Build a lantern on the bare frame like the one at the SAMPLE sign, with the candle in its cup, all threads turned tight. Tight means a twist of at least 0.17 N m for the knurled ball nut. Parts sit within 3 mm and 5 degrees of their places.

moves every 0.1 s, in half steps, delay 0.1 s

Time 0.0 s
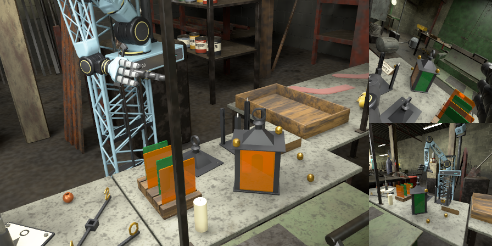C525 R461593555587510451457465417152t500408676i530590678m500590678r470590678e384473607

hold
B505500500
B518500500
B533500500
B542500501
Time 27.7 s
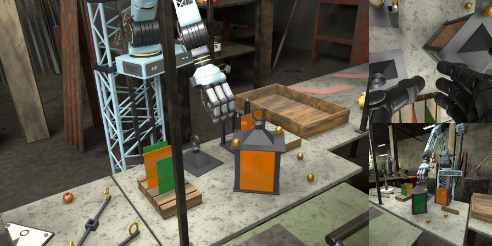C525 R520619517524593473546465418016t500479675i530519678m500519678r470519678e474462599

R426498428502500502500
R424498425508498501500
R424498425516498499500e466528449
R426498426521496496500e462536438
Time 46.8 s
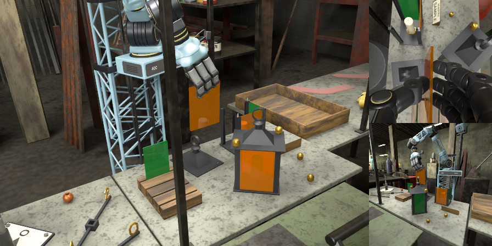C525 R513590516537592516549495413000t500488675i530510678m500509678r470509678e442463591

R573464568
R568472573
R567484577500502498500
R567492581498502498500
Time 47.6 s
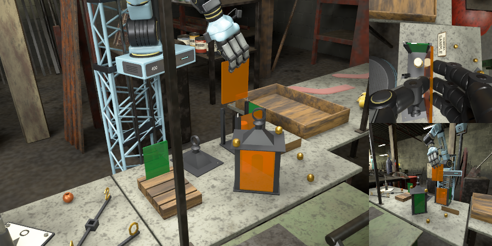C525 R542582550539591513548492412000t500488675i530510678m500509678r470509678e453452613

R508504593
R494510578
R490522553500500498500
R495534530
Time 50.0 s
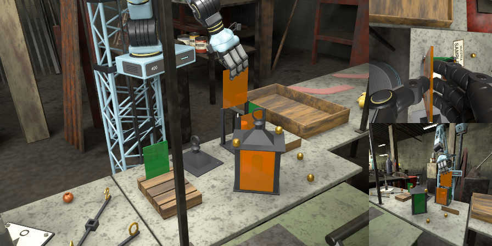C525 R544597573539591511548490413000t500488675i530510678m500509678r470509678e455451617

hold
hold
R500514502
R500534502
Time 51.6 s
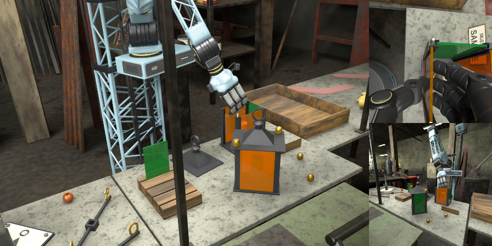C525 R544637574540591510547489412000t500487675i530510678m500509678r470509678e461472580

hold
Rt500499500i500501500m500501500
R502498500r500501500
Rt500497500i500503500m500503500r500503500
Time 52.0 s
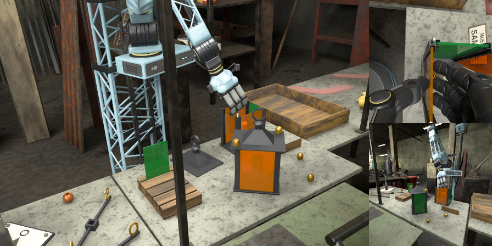C525 R544637574540591509547488412002t500485676i530511678m500511678r470510678e461472579

Rt500493500i500507500m500508500r500509500
Rt500493500m500507500r500508500
Rt500496500r500505500
R500494500i500502500
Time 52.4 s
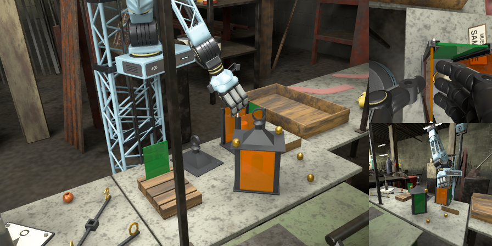C525 R544637574540591509547488412015t500480676i530517678m500518678r470518678e462472580

R500480500
R498460498
R491436492498500502500
R479430482493500503500
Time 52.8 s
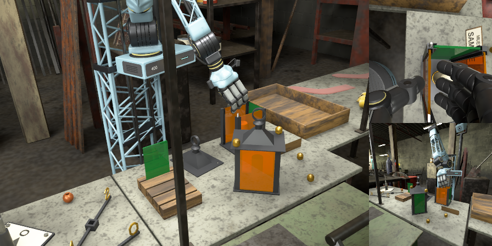C525 R544631574540591509547488412016t500479676i530519678m500519678r470519678e460469584

R456450462486502508500
R438474440479504513500
R431488431477504514500
R429492432475504514500
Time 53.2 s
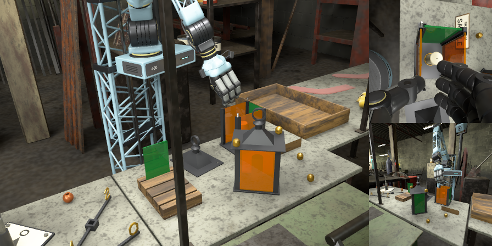C525 R533621563534594497546481413016t500479676i530519678m500519678r470519678e459458600

R427496432475504514500
R427496430477504514500
R425496430481504513500
R425496430484504509500
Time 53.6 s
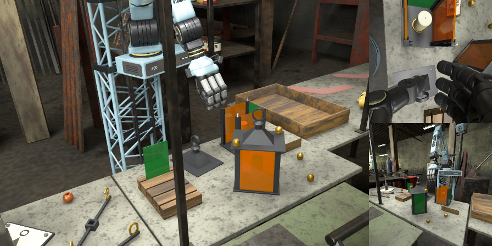C525 R517619548526595481546471416016t500479676i530519678m500519678r470519678e461455607

R424498427488502508500
R424498427495502507500
R426498428501500506500e474510475
R426498428506500503500e468514466
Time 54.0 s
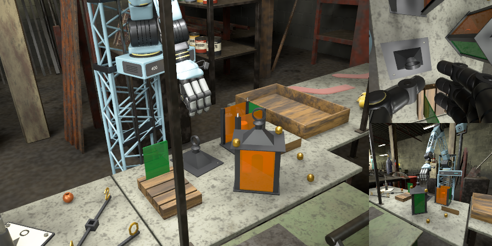C525 R501619532521595475547468418016t500479676i530519678m500519678r470519678e458456606

R426500426513498498500e455520455
R426500426519498495500e447528446
R424500425523496494500
R428500426526496492500
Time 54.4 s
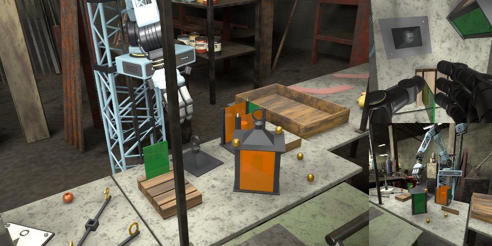C525 R485619516522597486548477415016t500479676i530519678m500519678r470519678e448460596

R433500431528496491500
R440502438530496489500
R452502451531496487500
R464508463526496489500
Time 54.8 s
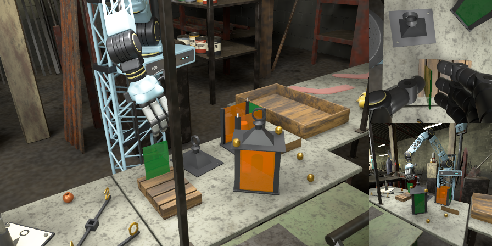C525 R471619502529595509550493414016t500479676i530519678m500519678r470519678e437471581

R480518478518498491500
R490524490509500496500
R496514497504500499500
hold
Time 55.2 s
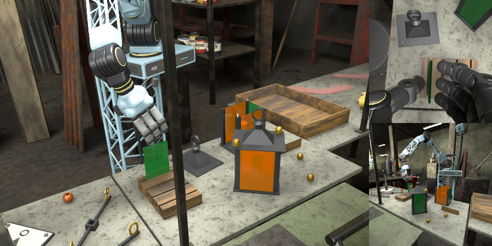C525 R467622498534592521551500414016t500479676i530519678m500519678r470519678e431481570

R502500500
hold
hold
R500514500498500500500
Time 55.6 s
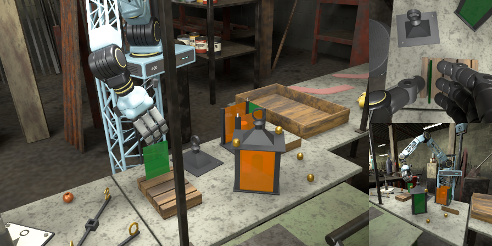C525 R467623498534592521551501414016t500479676i530519678m500519678r470519678e431482569

R500530500
R500542498
R500546498
R500544500
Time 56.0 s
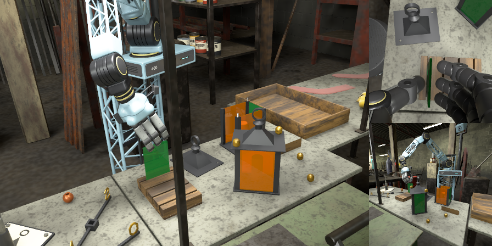C525 R467630498534592520551500414016t500479676i530519678m500519678r470519678e431484567

R500534500t500501500i500498500m500498500r500498500
R500522502t500504500i500495500m500495500r500495500
R500510500498500502500m500495500
Rt500504500i500495500m500495500r500495500
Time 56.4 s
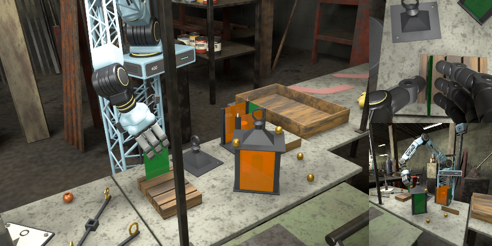C525 R467636498534592520551500414011t500481676i530516678m500516678r470516678e430489563

R500500500t500504500i500495500m500495500r500495500
Rt500504500i500495500m500495500r500495500
Rt500504500i500495500m500495500r500495500
Rt500501500i500499500m500499500r500499500
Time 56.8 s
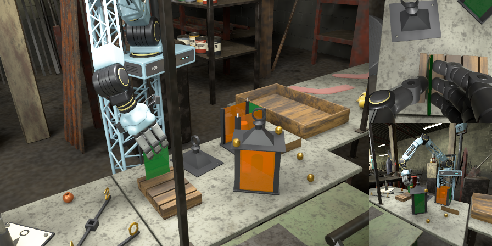C525 R467636498534592519551500414002t500485676i530511678m500510678r470510678e430489563

Rt500507497i500497498m500497498r500497498
Rt500515493i500493496m500493496r500493496
Rt500520490i500490495m500490495r500490495
R500496502
R500482502i500490496m500490496r500490496
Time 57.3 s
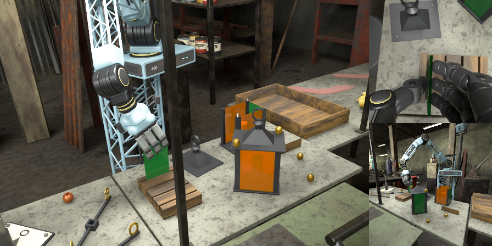C525 R467637498534592519551500414000t500487675i530509677m500509677r470509677e430489563

R502462502
R512440510500506502500
R525430521499516504500
R539440533499524506500
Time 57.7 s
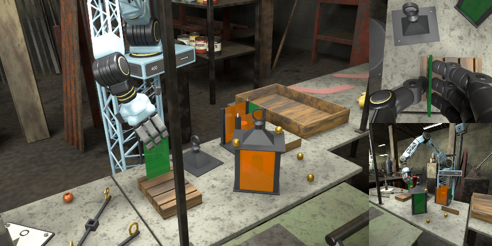C525 R468627499534592518548500412000t500487675i530509677m500509677r470509677e432484567

R547456541499532508500
R553466544499534508500
R555466546499534508500
R555466546499534508500
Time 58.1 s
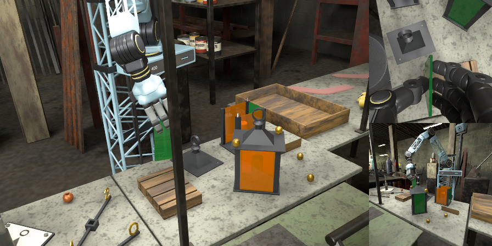C525 R479618508532594509526500403000t500487675i530509677m500509678r470509677e440471580

R555464546499536508500
R555464546499536506500
R555466546497534504500
R553466546497534504500
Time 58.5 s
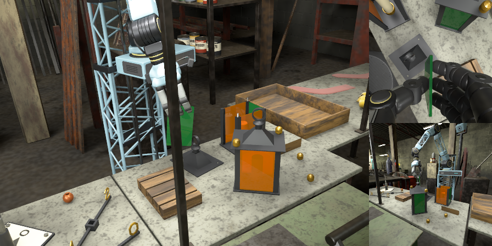C525 R491610518528596499498499400000t500487675i530509677m500509678r470509677e450461595

R553466546497536504500
R555466546495536503500
R555466546495534503500
R553468544496534501500
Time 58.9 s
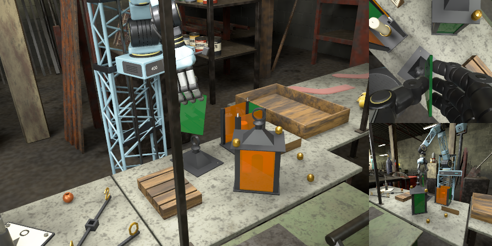C525 R502603528524596488472496404000t500487675i530509677m500509678r470509677e458454610

R549468541496532499500
R548470539496530499500
R546472539496530499500
R546472537494530499500
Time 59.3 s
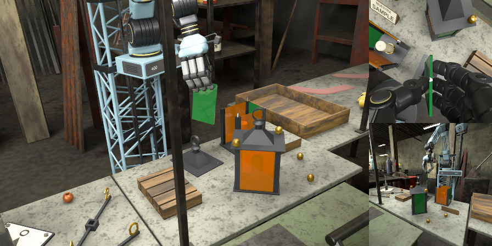C525 R513596537521596480449493414000t500487675i530509677m500509678r470509677e463449624

R544472538494530497500
R542472536494528497500
R540474536494528497500
R541476534494528497500
